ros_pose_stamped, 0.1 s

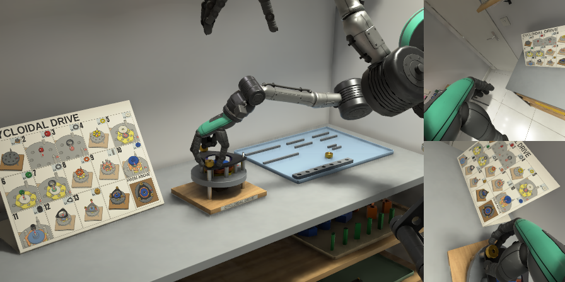R 584 -253 930, 0 -1 -100, 99 -17 0, 29, tips 15 24 124, 24 69 125, 6 68 125, -10 40 60, -21 40 55. L 540 188 1366, 0 0 -100, -100 0 0, 96, tips 15 12 123, 21 -106 124, 4 -106 125, -13 -107 122, -28 -104 102. Base. Camera 624 1384 1572, -3 -94 -34, -100 3 0
right_pose: {position: {x: 0.5840, y: -0.2528, z: 0.9305}, orientation: {x: 0.763, y: 0.646, z: -0.002, w: 0.004}}
right_gripper: {position: 0.0295}
right_thumb: {thumb_x: 0.0147, thumb_y: 0.0241, thumb_z: 0.1240}
right_index: {index_x: 0.0238, index_y: 0.0689, index_z: 0.1254}
right_middle: {middle_x: 0.0056, middle_y: 0.0683, middle_z: 0.1250}
right_ring: {ring_x: -0.0098, ring_y: 0.0402, ring_z: 0.0604}
right_little: {little_x: -0.0215, little_y: 0.0399, little_z: 0.0549}
left_pose: {position: {x: 0.5398, y: 0.1878, z: 1.3658}, orientation: {x: -0.707, y: 0.707, z: 0.002, w: 0.001}}
left_gripper: {position: 0.0960}
left_thumb: {thumb_x: 0.0151, thumb_y: 0.0120, thumb_z: 0.1231}
left_index: {index_x: 0.0211, index_y: -0.1057, index_z: 0.1242}
left_middle: {middle_x: 0.0040, middle_y: -0.1062, middle_z: 0.1253}
left_ring: {ring_x: -0.0125, ring_y: -0.1069, ring_z: 0.1215}
left_little: {little_x: -0.0281, little_y: -0.1044, little_z: 0.1022}
base: {forward: 0.0000, left: 0.0000, turn_left: 0.000}

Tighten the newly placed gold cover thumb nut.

right_pose: {position: {x: 0.5853, y: -0.2540, z: 0.9313}, orientation: {x: 0.586, y: 0.810, z: 0.000, w: 0.004}}
right_gripper: {position: 0.0297}
right_thumb: {thumb_x: 0.0148, thumb_y: 0.0246, thumb_z: 0.1243}
right_index: {index_x: 0.0241, index_y: 0.0693, index_z: 0.1249}
right_middle: {middle_x: 0.0066, middle_y: 0.0687, middle_z: 0.1250}
right_ring: {ring_x: -0.0099, ring_y: 0.0405, ring_z: 0.0637}
right_little: {little_x: -0.0213, little_y: 0.0401, little_z: 0.0565}
left_pose: {position: {x: 0.5402, y: 0.1878, z: 1.3656}, orientation: {x: -0.707, y: 0.707, z: 0.002, w: 0.002}}
